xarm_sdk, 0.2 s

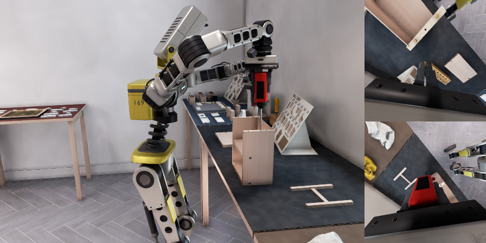R 443 -209 1240, 1 0 -100, -97 23 -1, 42. L 434 215 1095, -1 0 -100, -70 72 1, 6. Base. Camera 380 -1414 1432, -19 95 -25, 98 18 -3
right.set_servo_cartesian([443.1, -209.2, 1239.7, -179.4, -0.1, -103.4])
right.set_gripper_position(323)
left.set_servo_cartesian([434.1, 215.1, 1095.1, 179.7, -0.3, -135.8])
left.set_gripper_position(47)
base.move(0.0, 0.0, 0.0)

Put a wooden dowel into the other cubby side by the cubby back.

right.set_servo_cartesian([443.0, -209.0, 1241.2, -179.3, -0.1, -103.4])
right.set_gripper_position(247)
left.set_servo_cartesian([438.0, 167.2, 1113.0, 180.1, -0.2, -144.9])
left.set_gripper_position(0)
base.move(-0.2, 0.0, 0.0)
